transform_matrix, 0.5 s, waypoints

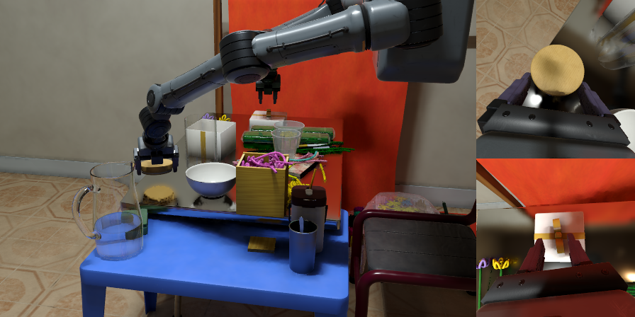R 448 -659 604, 8 -55 -83, -99 -15 0, 46. L 676 12 558, 21 -50 -84, -92 -39 0, 93. Base. Camera 172 1297 1105, 19 -92 -36, -98 -20 -1
right matrix: 0.125 -0.989 0.081 0.448 -0.820 -0.149 -0.553 -0.659 0.559 0.003 -0.829 0.604; gripper: 0.046
left matrix: 0.327 -0.921 0.213 0.676 -0.772 -0.390 -0.502 0.012 0.546 0.000 -0.838 0.558; gripper: 0.093
base: 0.000 0.000 0.000

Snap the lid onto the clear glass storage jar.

right matrix: 0.125 -0.989 0.081 0.449 -0.820 -0.149 -0.553 -0.658 0.559 0.003 -0.829 0.605
left matrix: 0.440 -0.851 0.285 0.665 -0.712 -0.525 -0.466 -0.002 0.547 0.002 -0.837 0.672; gripper: 0.083
